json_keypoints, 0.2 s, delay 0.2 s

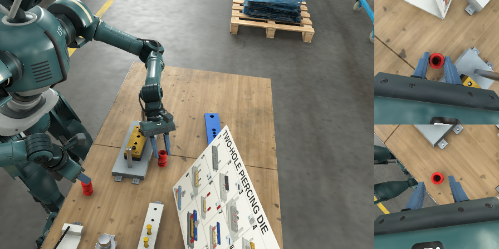R 361 -242 101, 12 44 -89, 96 -29 -1, 50. L 530 -16 57, 36 -37 -86, -72 -69 -1, 32. Base. Camera 876 -784 925, -24 71 -66, 93 37 6
{"right": {"points": [347.3, -294.1, 207.7, 327.8, -231.6, 101.2, 394.9, -251.5, 100.3]}, "left": {"points": [486.4, 28.0, 159.8, 511.0, -34.3, 56.9, 548.6, 1.7, 57.3]}, "base": [0.0, 0.0, 0.000]}

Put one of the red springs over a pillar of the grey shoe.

{"right": {"points": [347.3, -294.2, 207.7, 327.8, -231.6, 101.2, 394.9, -251.6, 100.2]}, "left": {"points": [486.1, 29.1, 167.1, 521.4, -22.5, 64.1, 536.7, -8.0, 64.2]}}
